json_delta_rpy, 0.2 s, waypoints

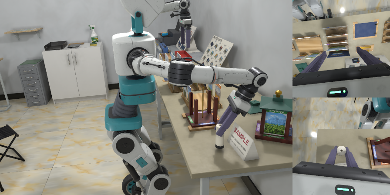R 333 -471 88, -49 10 -87, 21 98 0, 32. L 421 360 292, 0 0 -100, 0 100 0, 128. Base. Camera -44 -1366 634, 9 92 -37, 99 -13 -7

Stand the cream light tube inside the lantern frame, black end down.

{"right": {"position": {"x": 1.8, "y": 18.7, "z": 44.7}, "rotation": {"roll": 0.0, "pitch": 0.1, "yaw": 1.3}, "grip": 0.00}, "left": {"position": {"x": -0.3, "y": 0.3, "z": 0.0}}, "base": {"forward": -0.1, "left": 0.0, "turn_left": 0.0}}
